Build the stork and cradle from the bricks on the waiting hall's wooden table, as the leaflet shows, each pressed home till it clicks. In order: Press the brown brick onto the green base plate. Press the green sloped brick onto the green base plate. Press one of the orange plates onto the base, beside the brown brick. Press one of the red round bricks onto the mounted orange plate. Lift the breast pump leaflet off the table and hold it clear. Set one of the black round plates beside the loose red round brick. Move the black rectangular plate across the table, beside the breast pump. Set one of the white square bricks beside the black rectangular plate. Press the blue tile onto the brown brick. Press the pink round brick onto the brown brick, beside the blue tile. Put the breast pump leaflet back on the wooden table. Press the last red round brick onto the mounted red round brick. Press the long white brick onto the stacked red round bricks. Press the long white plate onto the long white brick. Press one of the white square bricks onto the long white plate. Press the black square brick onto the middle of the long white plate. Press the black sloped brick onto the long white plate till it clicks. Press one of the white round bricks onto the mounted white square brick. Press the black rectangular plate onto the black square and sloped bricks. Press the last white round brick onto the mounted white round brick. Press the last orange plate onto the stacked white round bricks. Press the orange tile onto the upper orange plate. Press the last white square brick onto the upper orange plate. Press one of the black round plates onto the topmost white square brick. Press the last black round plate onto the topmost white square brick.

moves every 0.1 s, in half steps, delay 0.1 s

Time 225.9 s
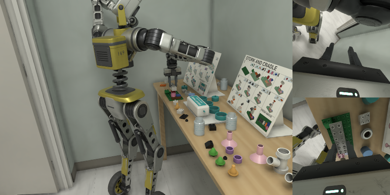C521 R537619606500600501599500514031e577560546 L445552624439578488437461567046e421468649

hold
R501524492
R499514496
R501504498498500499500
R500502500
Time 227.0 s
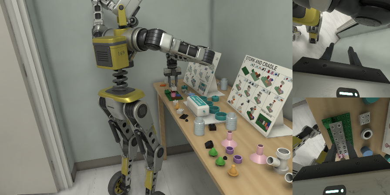C521 R537619606500600500599500514045e577560546 L445552624439578488437461567046e421468649

hold
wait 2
R504474501500500500506
R510452508
R534462529500498500500
R558488548500496500500
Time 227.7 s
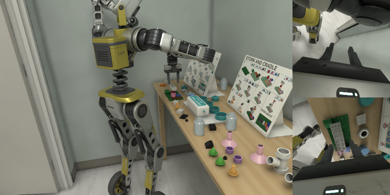C521 R538613607500600500599500514052e577558546 L445552624439578488437461567046e421468649

R575506558500494500500
R578520557500492500500
R566536542500492500500
R548548527500492500500
R524552510
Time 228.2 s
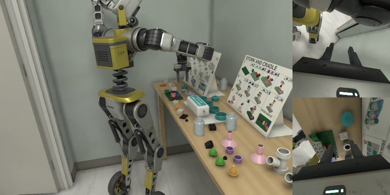C521 R557618621500600500598500520052e577556551 L445552625439578488437461567046e421468649

R506546502501496498500
R499528497
hold
hold
hold
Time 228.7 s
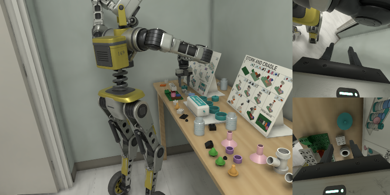C521 R558626621500600500597500523052e576559552 L445552624439578488437461567046e421468649

hold
R500516500502504501500
R499534502501506503500
R498540499
R498536499
R499526502
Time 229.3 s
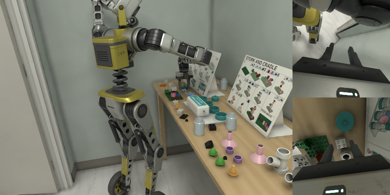C521 R558632621499600500598501520052e575562552 L445552624439578488437461567046e421468649

R500516500
hold
R500502500
hold
hold
R500500500500500500460
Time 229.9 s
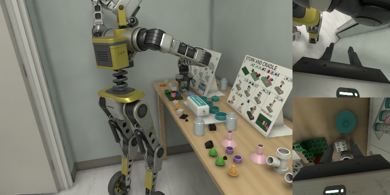C521 R558635621499600500598501520052e574564553 L445552624439578488437461567046e421468649

R500500500500500500460
R500500500500500500469
hold
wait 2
R500470500
R495438496500502500500
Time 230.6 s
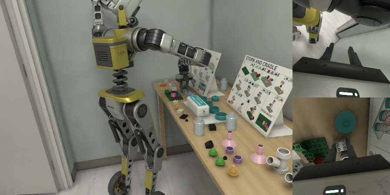C521 R558635621499600500598501520030e574564553 L445552624439578488437461567046e421468649

R476420479500504500500
R454422463498506499500e518468479
R437430455498508499500
R430440452500506500500
R435456456500504500500
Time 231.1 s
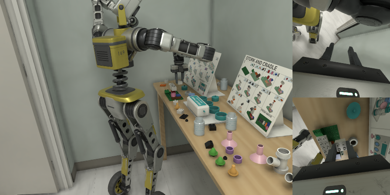C521 R547615613500600501599500515030e578556548 L445552624439578488437461567046e421468649

R445470462
R465494467
R483516469
R494524475
R498520482
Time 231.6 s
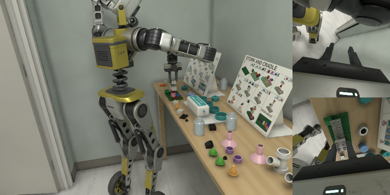C521 R537612604500600501599500514030e578556545 L445552624439578488437461567046e421468649

R499512491
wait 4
R500500500
hold
hold
hold
R502502501
R502504501
hold
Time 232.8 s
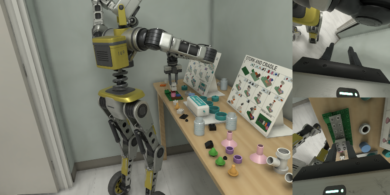C521 R537614602500600501599500514030e578557542 L445552624439578488437461567046e421468649

hold
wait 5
R500504500
R500508500
R501510498
R501510498
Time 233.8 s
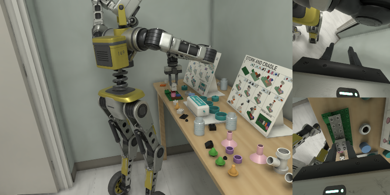C521 R537615602500600501599500514030e578558542 L445552624439578488437461567046e421468649

R501514498
R501518498
R501516498497500501500
R501516498
R499516496498500499500
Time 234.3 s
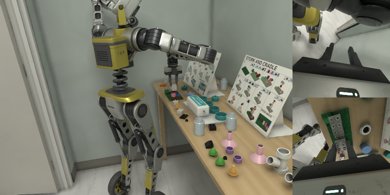C521 R537616602500600501599500514030e578558542 L445552624439578488437461567046e422468649

hold
R501510498
R501502498
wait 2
R500502500
hold
R500502500500500500516
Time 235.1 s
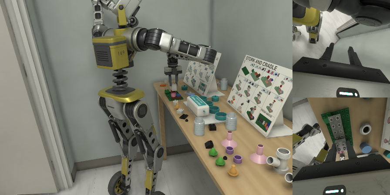C521 R537616602500600500599500514030e578558542 L445552624439578488437461567046e421468649

hold
hold
hold
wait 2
R500478500500488500506
R500456500500474500500
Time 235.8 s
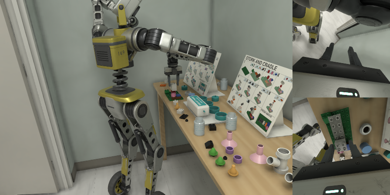C521 R537616602500600500599500514046e578558542 L445552624439578488437461567046e421468649

R500452500500464500500
R500462500498460499500
R500478500498472499500
R500492500
hold
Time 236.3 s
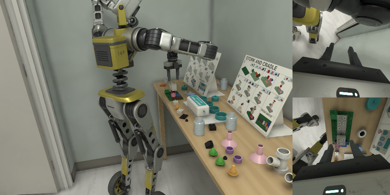C521 R537607602500600500591500541052e580553543 L445552624439578488437461567046e421468649

hold
B500500499
B500500492
B500500480
B500500465
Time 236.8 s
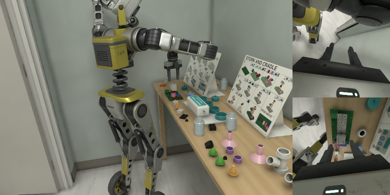C521 R538606601500600500592500540052e580553542 L446552625439578489438461568046e422468649

B500500452
R501500498 B500500441
R501500498 L502500501 B500500433
B500500429
B500500427
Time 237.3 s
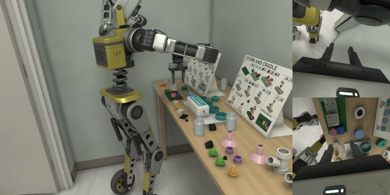C521 R544606583500600500598500520052e574553520 L459552626438578502453461579046e439468655

B500500429
B500500434
B500500442
B500500452
B500500465
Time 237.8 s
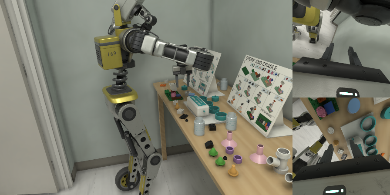C521 R547606561500600500600500496052e559553492 L475552624440578517474461588046e464468657

B500500479
hold
R501500503 L497500501
hold
hold
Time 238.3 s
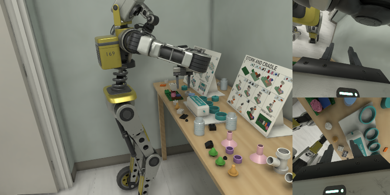C521 R547606557500600500600500490052e554553485 L478552623441578521479461590046e470468656

hold
R509502467
R519504433
R527506405
R530508390500498500500
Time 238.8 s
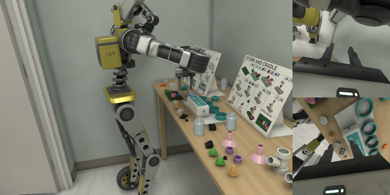C521 R550607548500600500600500490052e551551478 L478552623441578520479461590046e470468656

R533508380
R535510375
R537512375500498500500
R536514377
R537526382
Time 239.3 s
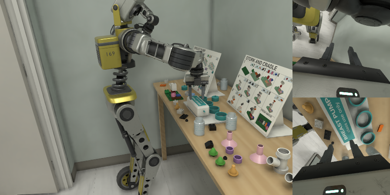C521 R559610515500600500600500492052e531540453 L478552623441578520479461590046e470468656

R538540386
R535552400
R531554418
R525548439
R520540456
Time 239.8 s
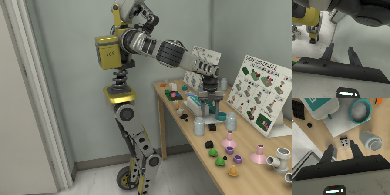C521 R568622488500600500600500492052e520535446 L478552623441578521479461590046e470468656

R510522478
R503508492
R500500500
hold
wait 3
R499516504500498500500
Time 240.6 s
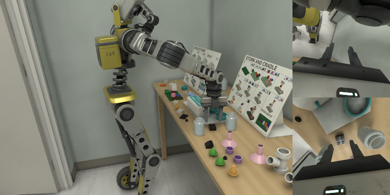C521 R570626484500600500600500492052e520535446 L478552623441578521479461590046e470468656

R497532508
R496538505500498500500
R498536499
R500526500
R500516500
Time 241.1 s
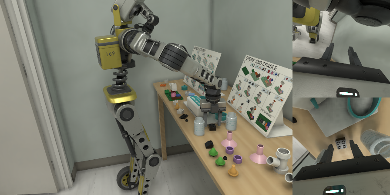C521 R570633484500600500600500494052e522538447 L478552623441578521479461590046e470468656

hold
R500502500
hold
hold
R500500500500500500460
R500500500500500500460
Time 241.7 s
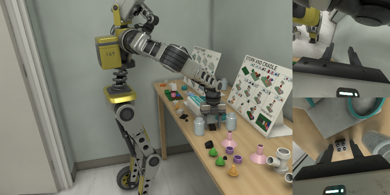C521 R570635484500600500600500494052e523539448 L478552623441578521479461590046e470468656

R500500500500500500460
R500500500500500500490
R500500500500500500490
R500500500500500500490
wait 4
R500466500
R500430500
R502402507500496500500
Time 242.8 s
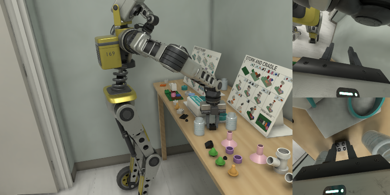C521 R570633484500600500600500494030e522538447 L478552623441578521479461590046e470468656

R502392520
R504398550499494502500
R506414580499494502500
R507442606499494502500e558522529
R509466622500494500500
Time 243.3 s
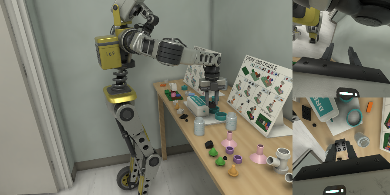C521 R571606495500600500600500498030e521534446 L478552623441578521479461590046e470468656

R511476627500494500500
R510480629500494500500
R507480627500494500500
R502482628502494501500e577518588
R489488628503494499500
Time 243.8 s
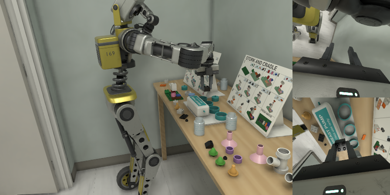C521 R573599528500600500600500503030e543543463 L478552623441578521479461590046e470468656

R476492625501494498500
R460498620500494500500
R447504615500494500500
R438508612
R434508610502496501500
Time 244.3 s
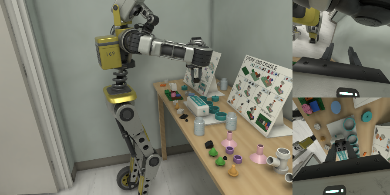C521 R565598562500600500600500509030e558547490 L478552623441578521479461590046e470468656

R434510610502494501500
R434510610502494501500
R433510608502494501500
R437512603
R446516587
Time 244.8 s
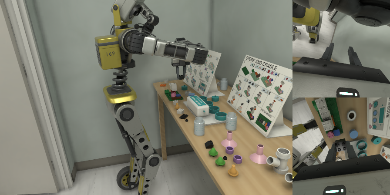C521 R547600592499600500599501513030e560552521 L478552623441578521479461590046e470468656

R459522570
R471530551
R482534534
R492532518
R499526510
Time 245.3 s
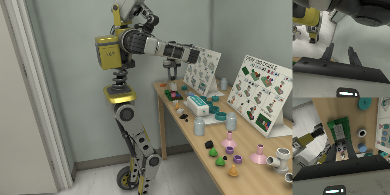C521 R536607609500600500599500514030e554555539 L478552623441578521479461590046e470468656

R501516503
hold
hold
hold
R500500500
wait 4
R501508498498500499500
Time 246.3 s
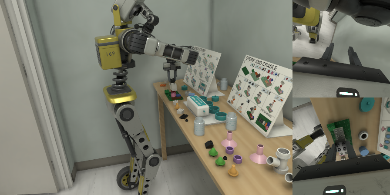C521 R536611611500600501599500514030e553557540 L478552623441578521479461590046e470468656

R499516497
R499518497
R501516496
R501512496
R500504500
